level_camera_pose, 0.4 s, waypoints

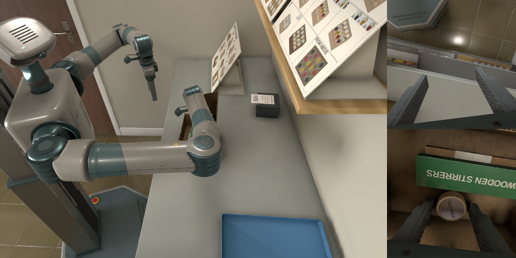R 24 824 785, 21 98 -3, 14 0 99, 64. L -243 709 1022, 0 100 0, -30 0 95, 85. Base. Camera 845, -3 69 72, 100 5 0
R506706446521598497514500599064 L439677506500600500470500595085 B500500500

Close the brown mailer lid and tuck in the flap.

R499684446521598497514500599061
